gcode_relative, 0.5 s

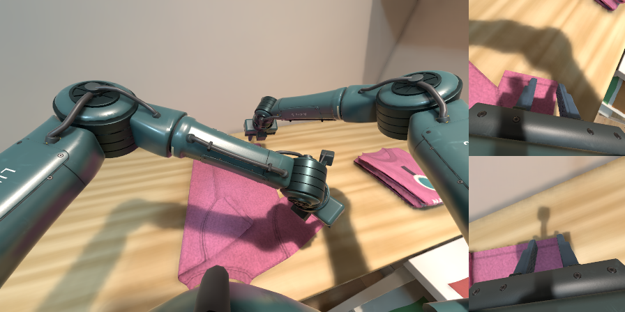R 695 -150 826, 57 0 -82, 1 -100 1, 36. L 344 -235 835, 28 -49 -82, -85 -52 2, 37. Base. Camera 115 -8 1203, 78 -7 -63, -9 -100 0

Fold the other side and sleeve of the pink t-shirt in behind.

T1 G91 G1 X2.2 Y1.0 Z-7.3 A0.1 B0.2 C-0.4 S36.2
T2 G91 G1 X-0.2 Y-12.1 Z-10.0 A-0.1 B-0.2 C-0.8 S36.6
